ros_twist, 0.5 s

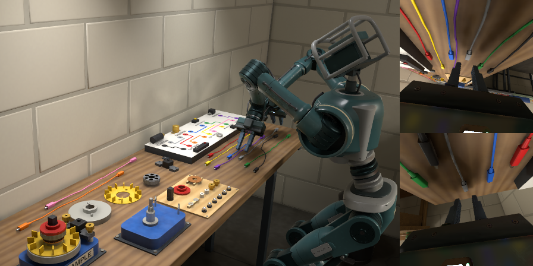R 379 -290 871, 1 -64 -77, 100 1 0, 27. L 377 122 867, 0 65 -76, -100 1 0, 26. Base. Camera -251 1676 1523, 44 -83 -34, -87 -49 6

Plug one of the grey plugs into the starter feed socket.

right_twist: {linear: {x: -0.001, y: 0.000, z: -0.055}, angular: {x: 0.00, y: 0.00, z: 0.00}}
right_gripper: {position: 0.021}
left_twist: {linear: {x: -0.001, y: 0.002, z: -0.060}, angular: {x: 0.00, y: 0.00, z: 0.02}}
left_gripper: {position: 0.021}
cmd_vel: {linear: {x: 0.000, y: 0.000}, angular: {z: 0.000}}
